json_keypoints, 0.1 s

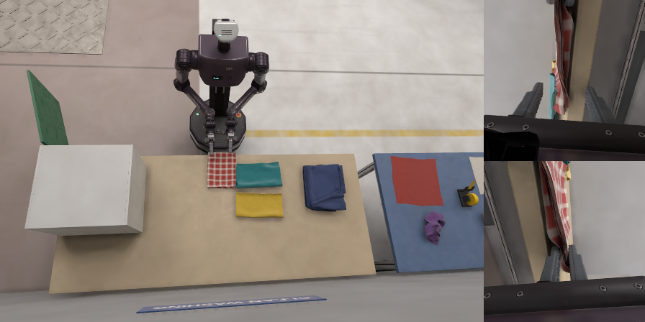R 526 -65 842, 99 5 -9, 9 0 100, 12. L 507 57 829, 99 -6 -9, -9 0 -100, 61. Base. Camera 1216 -83 2686, -33 11 -94, 3 99 10
{"right": {"points": [407.0, -71.2, 852.6, 524.9, -65.4, 826.0, 527.8, -65.4, 858.0]}, "left": {"points": [387.4, 63.6, 839.5, 503.1, 56.7, 788.3, 510.4, 56.4, 868.9]}, "base": [0.0, 0.0, 0.000]}

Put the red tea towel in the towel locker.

{"right": {"points": [406.9, -71.1, 849.8, 525.1, -65.2, 825.7, 527.5, -65.3, 852.7]}, "left": {"points": [387.4, 63.5, 839.7, 503.0, 56.6, 788.5, 510.4, 56.4, 869.1]}, "base": [0.0, -0.2, 0.000]}
